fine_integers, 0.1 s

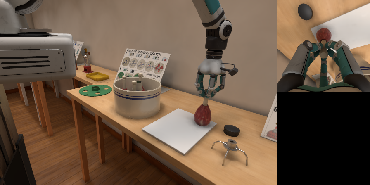R 678 48 1021, 0 0 -100, -62 79 0, 19, tips 0 -18 147, 18 -6 147, 10 14 147, -10 14 147, -17 -5 147. Base. Camera 170 -446 1269, 34 87 -36, 93 -36 2
67802,4751,102097,-10220,29664,19,1898,0,-1795,14694,1800,-575,14730,1007,1401,14708,-1009,1401,14725,-1689,-532,14708,0,0,0

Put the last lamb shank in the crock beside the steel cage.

67883,4768,101789,-10213,29648,10,127,0,-1238,14478,944,-355,14414,667,849,14391,-564,834,14405,-920,-310,14389,8,3,2
